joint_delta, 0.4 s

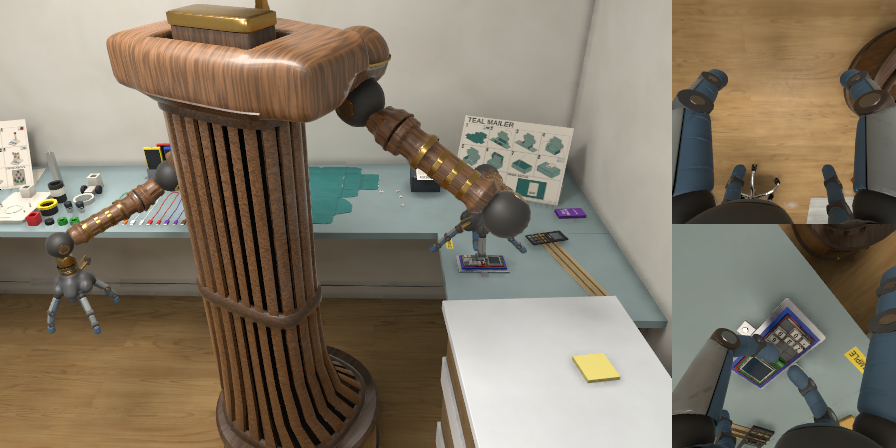R joints 96 64 -118 116 54 -79 2, 436 -468 819, 0 0 -100, 88 47 0, 24, tips 0 -22 163, 146 0 158, 0 21 163, -146 0 157. L joints 88 35 85 75 -35 -80 -1, -334 621 662, 0 0 -100, 96 -27 0, 195, tips 0 110 179, 110 0 179, 0 -110 179, -110 0 179. Torso joints 438. Base. Camera -1054 -930 1866, 70 48 -52, 54 -84 -4

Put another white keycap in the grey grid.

R376436545486472438639501t500500500i500500500m500500500r500500500 L500500500500500500500500 B500500500
